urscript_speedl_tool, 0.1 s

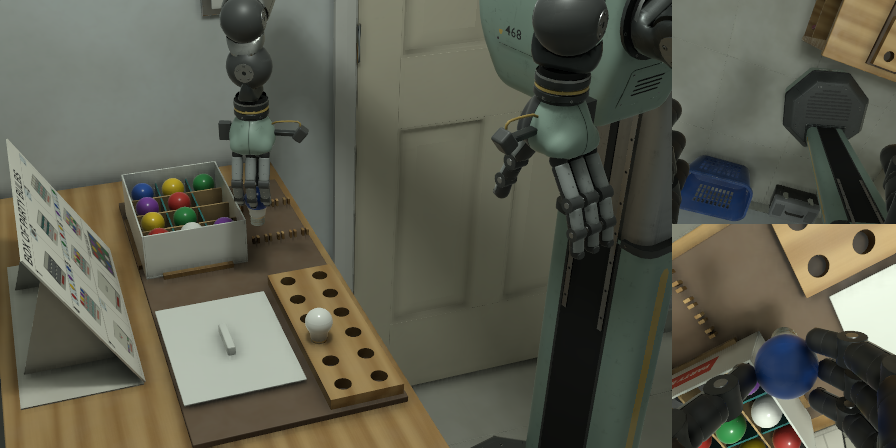R -138 827 1513, 1 100 -2, -7 -1 -100, 39, tips 0 -27 145, 23 23 146, 0 30 147, -23 24 146. L 248 567 990, 0 100 0, -55 0 84, 126, tips 0 76 145, 23 -74 147, 0 -74 147, -23 -74 147. Base. Camera 1014, 0 51 86, 100 0 0

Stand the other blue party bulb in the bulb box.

speedl(in_tool([-0.149, -0.187, -0.003, -0.01, 0.02, -0.15]), a=5) # right
rq_move(205) # right
set_thumb([0.000, 0.000, 0.000]) # right
set_index([0.000, 0.000, 0.000]) # right
set_middle([0.000, 0.000, 0.000]) # right
set_ring([0.000, 0.000, 0.000]) # right
speedl(in_tool([0.000, 0.000, 0.000, 0.00, 0.00, 0.00]), a=5) # left
rq_move(0) # left
set_thumb([0.000, 0.000, 0.000]) # left
set_index([0.000, 0.000, 0.000]) # left
set_middle([0.000, 0.000, 0.000]) # left
set_ring([0.000, 0.000, 0.000]) # left
set_base([0.000, 0.000, 0.00])
